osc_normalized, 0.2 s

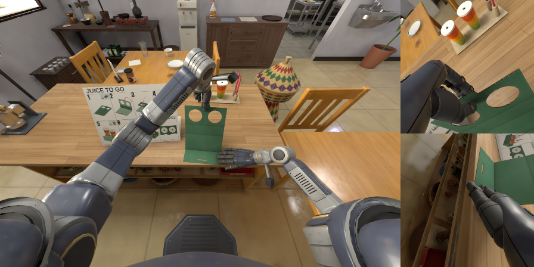R 398 -189 -18, 17 1 -98, 24 97 6, 30, tips 56 104 75, 27 144 97, 4 154 101, -18 145 97, -40 123 85. L 567 -24 220, -13 1 -99, -99 9 13, 0, tips 15 -37 124, 24 -51 126, 6 -52 126, -10 -40 66, -22 -39 60. Base. Head 0 52. Camera 108 -1 618, 62 0 -79, 0 -100 0

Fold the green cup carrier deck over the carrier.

[0.000, 0.000, 0.000, 0.000, 0.000, 0.000, 0.69, 0.000, 0.000, 0.000, 0.000, -0.007, 0.007, -0.005, -0.007, 0.009, 0.000, 0.000, 0.000, 0.000, 0.000, 0.000, -0.036, 0.006, 0.011, -0.001, -0.006, 0.001, 1.00, 0.006, -0.059, -0.023, -0.008, 0.026, -0.012, -0.003, 0.027, -0.018, 0.000, 0.002, -0.019, 0.002, -0.003, -0.015, 0.000, 0.000, 0.000, 0.000, 0.000]
